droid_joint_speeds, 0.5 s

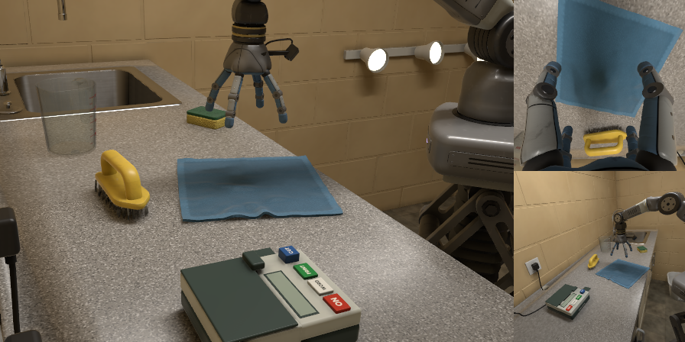R joints -30 50 60 -1 70 -57, 466 239 142, 1 0 -100, 5 100 0, 126, tips 0 -73 123, 73 0 123, 0 73 123, -73 0 123. Torso joints 319. Camera 145 1172 428, 28 -88 -38, -95 -32 4

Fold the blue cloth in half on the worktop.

[0.06, -0.10, 0.07, 0.00, 0.02, -0.32, 0.00, 0.000, 0.000, 0.000, 0.000, 0.000, 0.000, 0.000, 0.000, 0.000, 0.000, 0.000, 0.000, 0.000]
